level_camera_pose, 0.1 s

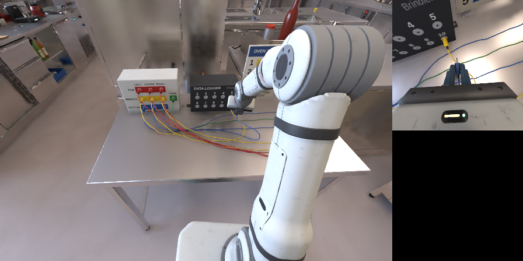R 206 507 627, 10 86 50, 98 0 -20, 12. Base. Head 3 46. Camera 591, 0 72 70, 100 0 0
R551627407510586550598500480012 B500500500 E500500

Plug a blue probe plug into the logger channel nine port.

R542631410502586552600501495000
